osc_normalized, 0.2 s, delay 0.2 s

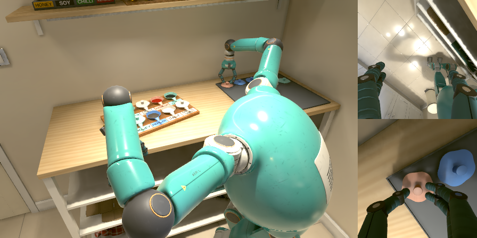R 377 -670 900, 1 0 -100, -92 -39 -1, 31, tips 0 -24 145, 12 24 146, -12 23 146. L 323 359 1056, 1 0 -100, 0 -100 0, 126, tips 0 75 145, 12 -74 147, -12 -74 147. Base. Camera -84 735 1578, 43 -71 -56, -87 -49 -4

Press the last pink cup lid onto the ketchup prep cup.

[-0.002, 0.000, -0.002, 0.000, 0.000, 0.000, 0.73, 0.000, 0.019, 0.000, 0.000, -0.014, 0.000, 0.000, -0.012, 0.000, 0.000, 0.000, 0.000, 0.000, 0.000, 0.000, -1.00, 0.000, 0.000, 0.000, 0.000, 0.000, 0.000, 0.000, 0.000, 0.000, 0.000, 0.000, 0.000]
